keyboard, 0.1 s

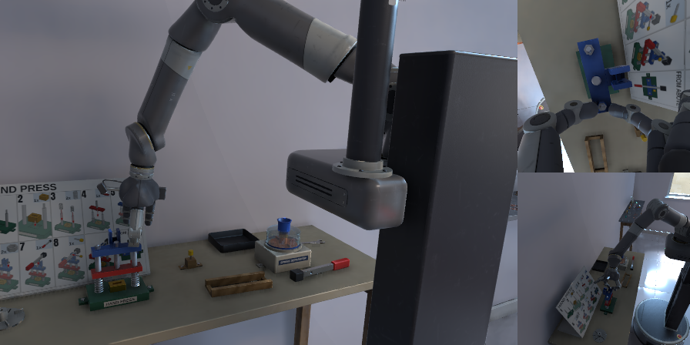R -306 409 1005, -11 99 -1, -23 -2 97, 15, tips 0 -21 158, 30 124 157, 0 18 160, -30 123 158. Base. Camera 558, 1 20 98, 100 -5 0

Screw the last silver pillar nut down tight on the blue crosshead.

> i1 q10 x9 thumb 0 2 0 middle 0 -2 0
